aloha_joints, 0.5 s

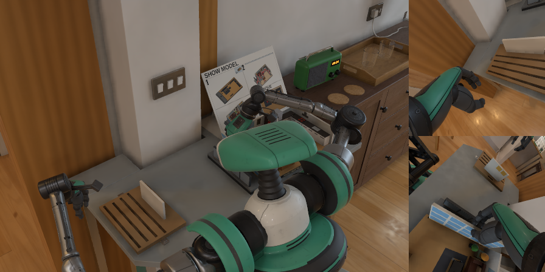R joints 123 72 -86 117 114 -82 -38, 459 -220 113, 5 -22 -97, 11 97 -21, 3, tips 15 37 124, 24 55 126, 6 56 125, -10 42 56, -22 41 51. L joints 109 86 -69 102 106 -76 -17, 523 380 145, 0 -1 -100, -82 57 0, 32, tips 15 -23 125, 24 -70 126, 7 -70 125, -10 -40 66, -21 -39 60. Torso joints 111. Base. Camera -406 644 1070, 63 -50 -59, -63 -78 -1
[1.895, 1.510, -1.200, 1.780, 1.857, -1.321, -0.302, 0.33, 0.015, -0.023, 0.125, 0.024, -0.070, 0.126, 0.007, -0.070, 0.125, -0.010, -0.040, 0.066, -0.021, -0.039, 0.060, 2.142, 1.260, -1.493, 2.040, 1.994, -1.425, -0.667, 0.03, 0.015, 0.037, 0.124, 0.024, 0.055, 0.126, 0.006, 0.056, 0.125, -0.010, 0.042, 0.056, -0.022, 0.041, 0.051, 0.111, 0.000, 0.000, 0.000]

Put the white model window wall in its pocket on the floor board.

[1.894, 1.509, -1.201, 1.778, 1.858, -1.321, -0.304, 0.33, 0.015, -0.023, 0.125, 0.024, -0.070, 0.126, 0.006, -0.070, 0.125, -0.010, -0.040, 0.065, -0.021, -0.039, 0.060, 2.055, 1.422, -1.467, 2.000, 2.192, -1.328, -0.900, 0.00, 0.017, 0.051, 0.119, 0.022, 0.047, 0.123, 0.006, 0.050, 0.122, -0.010, 0.042, 0.056, -0.021, 0.041, 0.052, 0.111, 0.000, 0.000, 0.000]
